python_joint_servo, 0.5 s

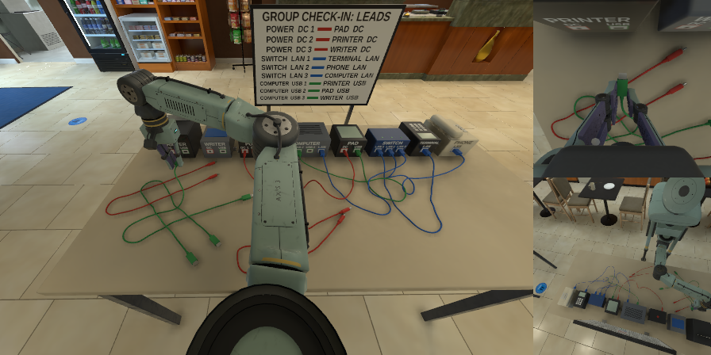R joints 8 101 -84 79 98 -98 72, 728 309 867, 2 -1 -100, 0 -100 1, 15. Torso joints 564. Base. Head 0 46. Camera 237 1 1295, 70 0 -72, 0 -100 0
arm.servo_j([0.147, 1.763, -1.460, 1.381, 1.719, -1.715, 1.258])
arm.gripper.move(0.015)
torso.move(0.564)
base.move(0.000, 0.000, 0.000)
head.move(-0.001, 0.801)

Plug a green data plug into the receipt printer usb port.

arm.servo_j([0.080, 1.726, -1.484, 1.190, 1.659, -1.695, 1.100])
arm.gripper.move(0.000)
head.move(0.001, 0.801)
